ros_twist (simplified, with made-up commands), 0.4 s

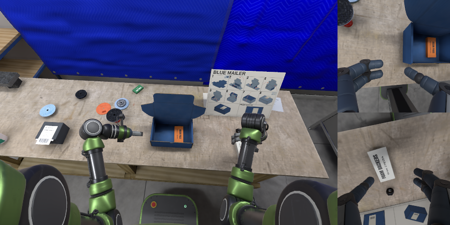R 435 -377 1006, 6 8 -99, 11 99 9, 86, tips 0 -52 145, 12 51 147, -12 51 147. L 432 205 1054, 36 -21 -91, -8 -98 19, 40, tips 0 29 130, 12 -28 131, -12 -28 131. Base. Head 3 57. Camera 102 3 1792, 54 3 -84, 5 -100 0

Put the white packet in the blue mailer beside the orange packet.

right_twist: {linear: {x: -0.003, y: -0.034, z: -0.034}, angular: {x: -0.10, y: 0.25, z: 0.20}}
right_gripper: {position: 0.086}
right_thumb: {thumb_x: 0.000, thumb_y: 0.000, thumb_z: 0.000}
right_index: {index_x: 0.000, index_y: 0.000, index_z: 0.000}
right_middle: {middle_x: 0.000, middle_y: 0.000, middle_z: 0.000}
left_twist: {linear: {x: 0.000, y: 0.000, z: 0.000}, angular: {x: 0.00, y: 0.00, z: 0.00}}
left_gripper: {position: 0.040}
left_thumb: {thumb_x: 0.000, thumb_y: 0.000, thumb_z: 0.000}
left_index: {index_x: 0.000, index_y: 0.000, index_z: 0.000}
left_middle: {middle_x: 0.000, middle_y: 0.000, middle_z: 0.000}
cmd_vel: {linear: {x: 0.000, y: 0.000}, angular: {z: 0.000}}
head: {pan: 0.00, tilt: 0.00}
